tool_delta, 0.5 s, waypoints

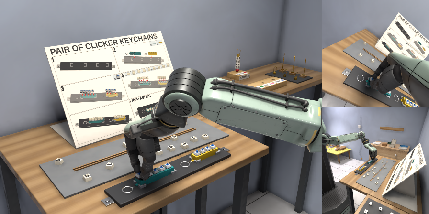R -46 441 697, -2 100 3, -55 -3 84, 0, tips 19 44 148, 22 70 150, 8 53 78, -13 51 69. Base. Camera 486, 0 38 93, 100 0 0

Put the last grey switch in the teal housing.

R499498502500500500501t502506499i500495498m500500500r500500500 B500500500
